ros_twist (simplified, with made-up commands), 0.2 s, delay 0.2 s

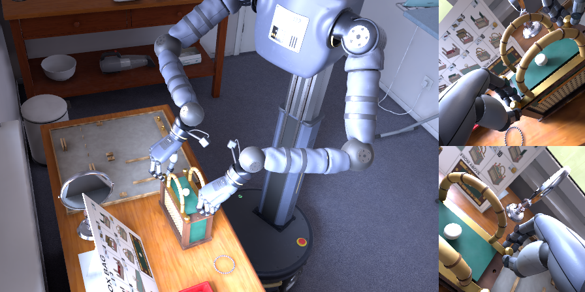R 554 -75 147, 0 0 -100, 98 -19 0, 9, tips 14 34 124, 24 58 125, 6 59 125, -10 40 62, -21 39 56. L 548 124 146, 0 1 -100, -89 45 1, 9, tips 16 -35 124, 24 -58 125, 6 -59 125, -10 -40 61, -21 -39 55. Base. Camera 1247 684 1202, -58 -46 -67, -68 73 9

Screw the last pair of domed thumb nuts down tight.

right_twist: {linear: {x: -0.003, y: 0.006, z: 0.002}, angular: {x: -0.01, y: 0.02, z: -1.45}}
right_gripper: {position: 0.000}
right_thumb: {thumb_x: 0.000, thumb_y: 0.007, thumb_z: 0.000}
right_index: {index_x: -0.003, index_y: -0.006, index_z: -0.003}
right_middle: {middle_x: 0.000, middle_y: 0.000, middle_z: 0.000}
right_ring: {ring_x: 0.000, ring_y: 0.002, ring_z: -0.006}
right_little: {little_x: -0.003, little_y: -0.002, little_z: -0.005}
left_twist: {linear: {x: 0.002, y: 0.002, z: 0.000}, angular: {x: -0.01, y: -0.03, z: -1.22}}
left_gripper: {position: 0.000}
left_thumb: {thumb_x: 0.000, thumb_y: 0.000, thumb_z: 0.000}
left_index: {index_x: 0.000, index_y: 0.000, index_z: 0.000}
left_middle: {middle_x: 0.000, middle_y: 0.000, middle_z: 0.000}
left_ring: {ring_x: 0.000, ring_y: -0.002, ring_z: -0.008}
left_little: {little_x: 0.000, little_y: -0.002, little_z: -0.005}
cmd_vel: {linear: {x: 0.000, y: 0.000}, angular: {z: 0.00}}
